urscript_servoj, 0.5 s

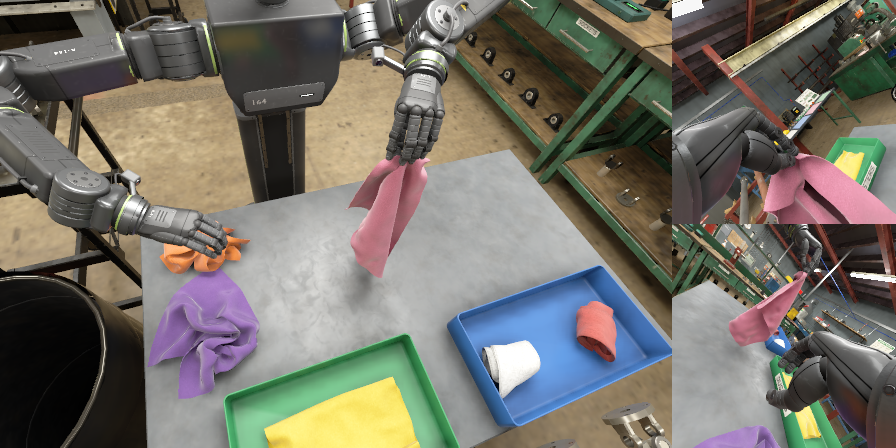R joints 111 82 -117 115 143 -38 -63, 458 -225 1031, 17 40 -90, 37 82 43, 32, tips 13 17 104, 17 62 105, 3 62 105, -11 62 102, -23 64 92. L joints 145 51 -123 125 59 -31 72, 507 77 1221, 47 -30 -83, -70 45 -56, 0, tips 11 -33 105, 21 -38 104, 1 -41 106, -11 -38 102, -23 -40 92. Torso joints 709. Base. Camera 802 -150 1563, -50 24 -83, 33 94 8
servoj([1.9392, 1.4249, -2.0351, 2.0040, 2.5015, -0.6648, -1.0989]) # right
rq_move(153) # right
set_thumb([0.013, 0.017, 0.104]) # right
set_index([0.017, 0.062, 0.105]) # right
set_middle([0.003, 0.062, 0.105]) # right
set_ring([-0.011, 0.062, 0.102]) # right
set_little([-0.023, 0.064, 0.092]) # right
servoj([2.5319, 0.8848, -2.1492, 2.1899, 1.0218, -0.5455, 1.2577]) # left
rq_move(255) # left
set_thumb([0.011, -0.033, 0.105]) # left
set_index([0.021, -0.038, 0.104]) # left
set_middle([0.001, -0.041, 0.106]) # left
set_ring([-0.011, -0.038, 0.102]) # left
set_little([-0.023, -0.040, 0.092]) # left
set_torso([0.709])
set_base([0.000, 0.000, 0.0000])

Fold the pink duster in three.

servoj([1.7723, 1.4359, -1.8411, 2.0057, 2.4543, -0.6873, -1.0531]) # right
servoj([2.5419, 0.8826, -2.1503, 2.1850, 1.0405, -0.5435, 1.2460]) # left
rq_move(253) # left
set_thumb([0.014, -0.052, 0.097]) # left
set_index([0.017, -0.031, 0.101]) # left
set_middle([0.004, -0.034, 0.102]) # left
set_torso([0.706])
